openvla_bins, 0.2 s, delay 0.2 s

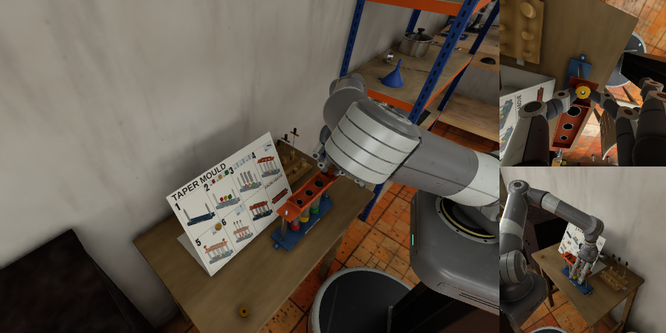R 280 9 905, 2 78 62, 86 30 -41, 18, tips 0 -22 175, 30 105 171, 0 20 177, -30 109 170. Base. Camera 822, -1 -72 -69

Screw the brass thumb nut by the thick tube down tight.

128 128 128 124 195 186 0 128 128 128 128 127 129 128 128 128 128 127 128 128 128 128
